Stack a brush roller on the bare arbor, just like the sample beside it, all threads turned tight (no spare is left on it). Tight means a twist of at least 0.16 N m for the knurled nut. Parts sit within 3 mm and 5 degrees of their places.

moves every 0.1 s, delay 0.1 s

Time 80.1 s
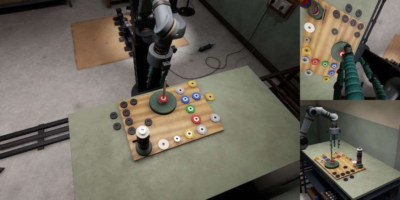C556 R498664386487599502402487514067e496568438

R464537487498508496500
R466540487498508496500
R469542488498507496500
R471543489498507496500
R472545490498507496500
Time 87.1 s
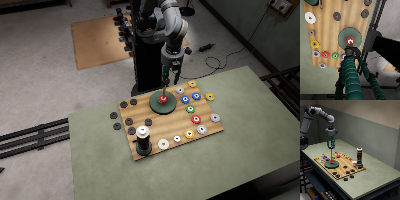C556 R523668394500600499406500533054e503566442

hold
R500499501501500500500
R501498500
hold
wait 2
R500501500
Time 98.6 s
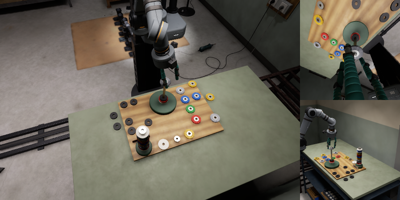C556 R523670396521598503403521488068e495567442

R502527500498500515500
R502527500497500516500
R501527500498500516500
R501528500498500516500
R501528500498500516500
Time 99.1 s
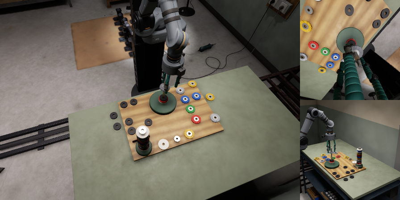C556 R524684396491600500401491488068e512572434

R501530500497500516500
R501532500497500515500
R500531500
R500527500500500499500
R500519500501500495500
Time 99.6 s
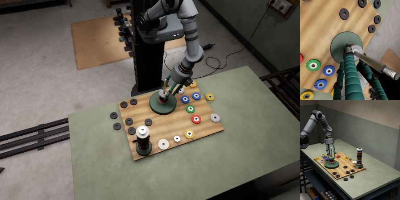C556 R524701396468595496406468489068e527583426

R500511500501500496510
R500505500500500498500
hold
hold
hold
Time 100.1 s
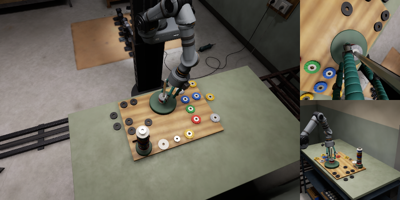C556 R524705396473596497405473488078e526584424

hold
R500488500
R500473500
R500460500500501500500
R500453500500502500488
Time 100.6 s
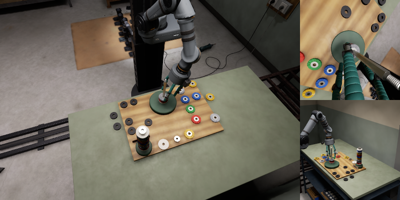C556 R524692395473596496404473489078e523578429

R500450500501502499500
R499449500501502498500
R499448500501503498500
R498449500501503498500
R494451500501503497500
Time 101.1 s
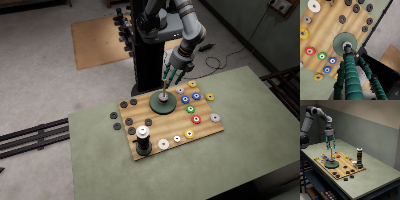C556 R524666395477597498403477492066e514566441

R485455500501503497500
R469469501501504497500
R456485501501504497500e468496511
R453505501501504496500
R456521501500504496500
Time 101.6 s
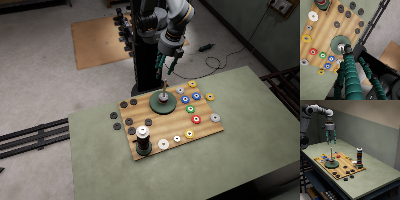C556 R507654396484599500401484498066e499563449

R463533501500504496500
R470539500500503496500
R473543500500503496500
R475545500499503496500
R478546500499503496500
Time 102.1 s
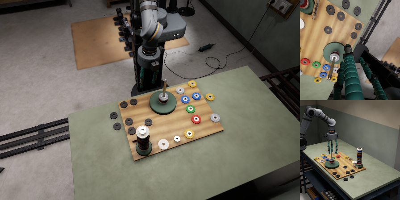C556 R489678397493600501400493505066e490566442

R480546500499503496500
R482547500499503496500
R483547500499503497500
R484545500499502497500
R486541500498502498500
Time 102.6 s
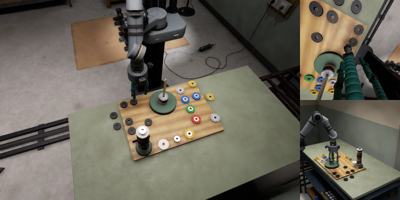C556 R480702397499600502400499510066e482578428

R490531500498501499500
R494521500
R497510499
R499503499
hold
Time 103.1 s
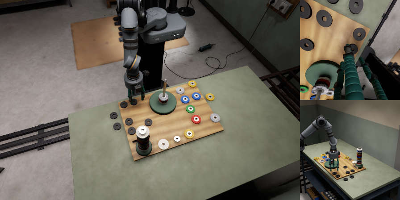C556 R477712397500600500401500511066e479584423

hold
R501511500
R501521500
R501521499
R500514499500500500484
R500508500
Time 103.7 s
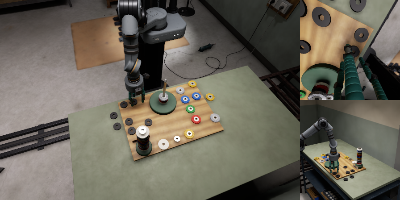C556 R477719397500600500401500510066e479590418

hold
R500501500
hold
hold
hold
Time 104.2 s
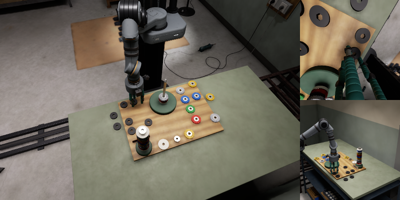C556 R477720397500600500401500510054e479591417

R500500500500500500506
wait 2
R500490500e499494509
R500478500
R500465501
R501457500500501499500
R501452500
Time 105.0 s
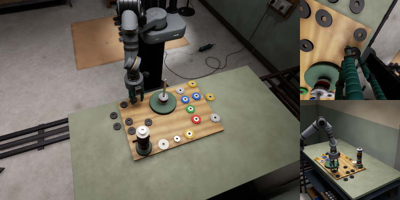C556 R477707397500600499401500511054e479581427

R501450500501501500500
R503450500
R507450499501501500500
R514452499501502500500
R520455499
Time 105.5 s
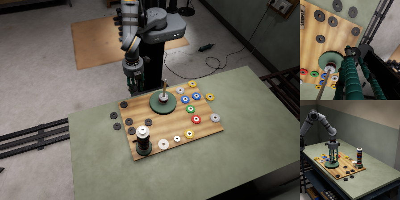C556 R479682397500600499401500513054e481568443

R528460499501501500500
R535465498501501500500
R542471497501501500500
R546477497501501500500
R548483497501501500500
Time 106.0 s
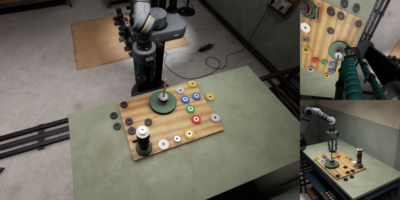C556 R500661395500600500401500516054e491563449

R549487497
R547494498500501499500
R541501498500501499500
R527508499
R514512499
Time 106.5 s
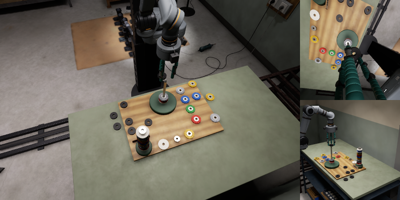C556 R522659394500600500402500517054e503564446

R505509500
hold
R500500500
R500500500
hold
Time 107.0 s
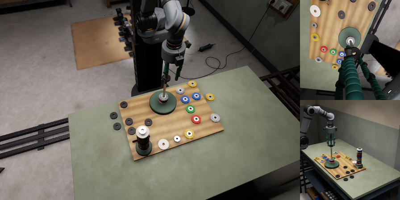C556 R523662394500600500401500517054e503564445

R499501500500501500500
R499503500500502500500
R500504500
R500505500500501501500
R500506500
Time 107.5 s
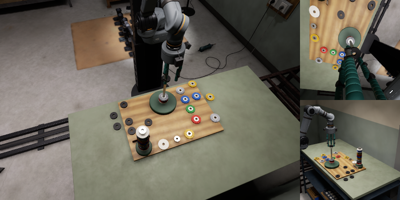C556 R523663394500600500402500519054e504564444

R500506500500500500500
R500506500
R500505500
R500505500
R500505500
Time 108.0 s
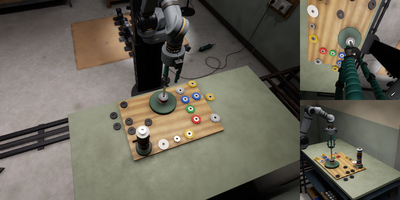C556 R523667394500600500402500519054e504565443

R500506500
R500506500
hold
hold
hold
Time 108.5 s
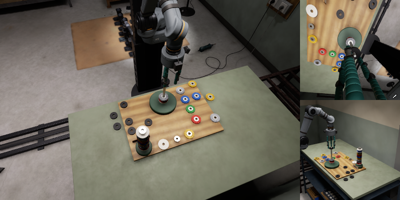C556 R523669394500600500402500519054e504566442

R501511500501500503500e503505493
R501523500501500506500
R501533499502500510500
R502539500503500515500
R502542499503500517500
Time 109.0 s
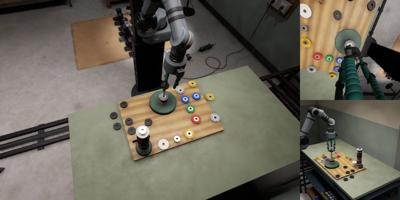C556 R523681394485599504403485519054e513572433

R501543500503500517500
R500542500501500511500
R500536500499500505500
R500524500499500499500
R499512500499500495510
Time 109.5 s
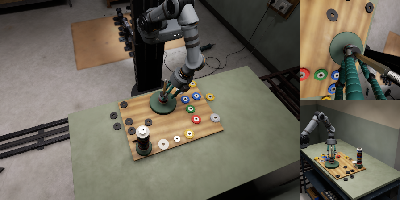C556 R524702394469595506407468518054e528585421

R499504500499500496509
hold
hold
hold
hold
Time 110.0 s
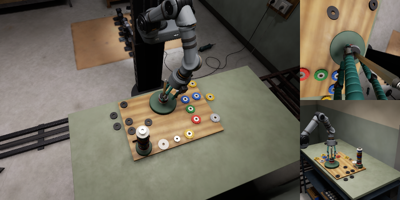C556 R524702394471595506406470519064e527585421

R500487500
R500473500
R499460501500499499500
R499452501500499499504
R498449501500499498500
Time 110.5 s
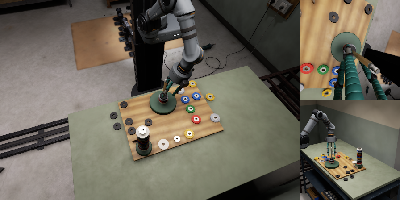C556 R523686394472596505406472518064e522575428

R498448501500499498500
R500448503500499497500
R505451507500499496500
R517464518501499496500
R529481527501499496500
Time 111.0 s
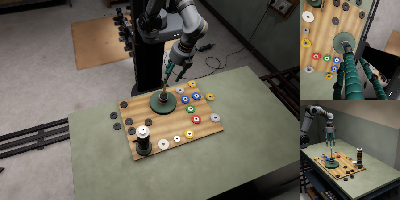C556 R526660398480598503403480516068e514565443

R533506529500498495500
R530527527500498495500
R523540523500499494500
R519546519500499494500e508507493
R515549515500499494500
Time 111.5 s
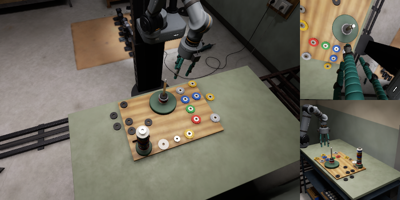C556 R542677412489599501401489513068e518565446

R513550513500499493500
R512550512499499494500
R511550511499499495500
R510547510499499495500
R508543508499499496500
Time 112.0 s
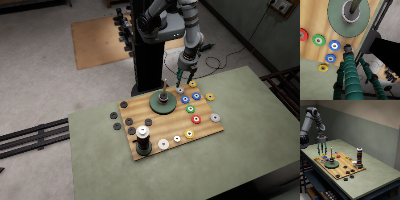C556 R547701418497600500401497511068e530575437

R506533506500500497500
R504523504500500498500
R502512502
hold
hold
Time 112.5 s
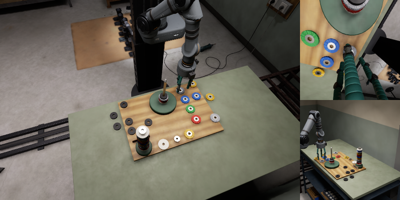C556 R549712420500600500401500511068e536582433

hold
R500511499
R499521499
R499521499
R500515500500500500484
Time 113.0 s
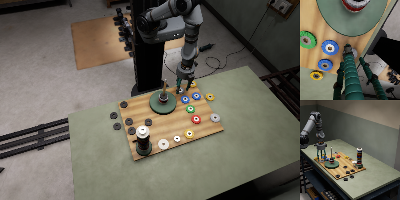C556 R549719419500600500401500511068e538587429

R500508500
R500503500
hold
hold
hold
